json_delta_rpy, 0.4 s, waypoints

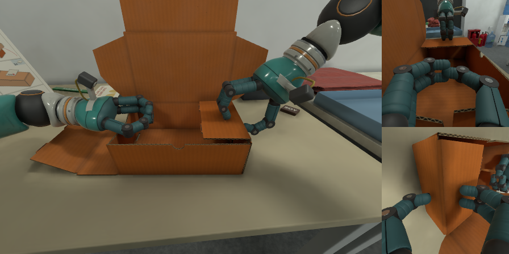R 471 -90 76, -1 61 -79, -1 79 61, 43, tips 0 -31 130, 12 29 130, -12 29 130. L 476 78 89, 2 -100 -9, -99 -1 -11, 0, tips 0 3 126, 12 -1 129, -12 -1 129. Base. Head 0 35. Camera 194 0 258, 82 0 -57, 0 -100 0

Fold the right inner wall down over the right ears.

{"right": {"position": {"x": 2.0, "y": 8.2, "z": -22.8}, "rotation": {"roll": -22.7, "pitch": -0.1, "yaw": -0.1}, "thumb": {"thumb_x": 0.0, "thumb_y": -0.4, "thumb_z": -0.2}, "index": {"index_x": 0.0, "index_y": 0.2, "index_z": 0.4}, "middle": {"middle_x": 0.0, "middle_y": 0.3, "middle_z": 0.7}}, "left": {"position": {"x": -0.2, "y": 1.4, "z": -9.2}, "rotation": {"roll": -1.7, "pitch": 1.0, "yaw": -0.3}, "thumb": {"thumb_x": 0.0, "thumb_y": -6.3, "thumb_z": -4.3}, "index": {"index_x": 0.0, "index_y": 6.9, "index_z": -4.1}, "middle": {"middle_x": 0.0, "middle_y": 6.1, "middle_z": -4.1}}, "base": {"forward": -0.1, "left": 0.1, "turn_left": 0.0}}
